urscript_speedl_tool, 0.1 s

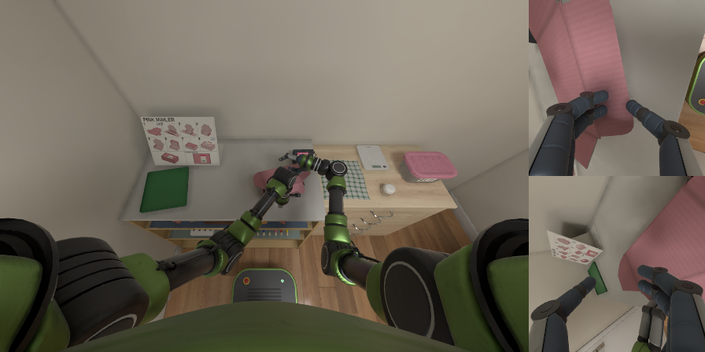R 105 701 514, -69 62 36, 57 78 -25, 58, tips 0 -38 146, 12 37 147, -12 37 147. L 81 825 406, 3 90 44, -6 44 -90, 24, tips 0 21 145, 12 -20 146, -12 -20 146. Base. Head 0 57. Camera 1786, 0 84 54, 100 0 0

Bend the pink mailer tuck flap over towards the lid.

speedl(in_tool([0.000, 0.000, 0.000, 0.00, 0.00, 0.00]), a=5) # right
rq_move(139) # right
set_thumb([0.000, 0.000, 0.000]) # right
set_index([0.000, 0.000, 0.000]) # right
set_middle([0.000, 0.000, 0.000]) # right
speedl(in_tool([0.000, 0.000, 0.000, 0.00, 0.00, 0.00]), a=5) # left
rq_move(196) # left
set_thumb([0.000, 0.000, 0.000]) # left
set_index([0.000, 0.000, 0.000]) # left
set_middle([0.000, 0.000, 0.000]) # left
set_base([0.000, 0.000, 0.00])
set_head([0.00, 0.00])
